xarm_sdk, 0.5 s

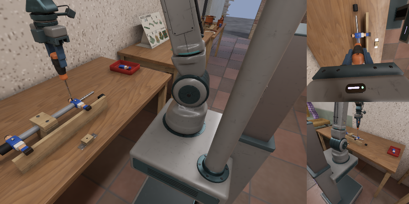R 498 139 257, 0 0 -100, -100 2 0, 31. Base. Camera -29 470 490, 35 -73 -59, -89 -45 3
arm.set_servo_cartesian([498.4, 138.9, 257.3, -180.0, 0.2, -90.9])
arm.set_gripper_position(240)
base.move(0.0, 0.0, 0.0)

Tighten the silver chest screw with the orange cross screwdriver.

arm.set_servo_cartesian([497.2, 127.2, 254.6, -180.0, 0.2, -90.9])
arm.set_gripper_position(166)
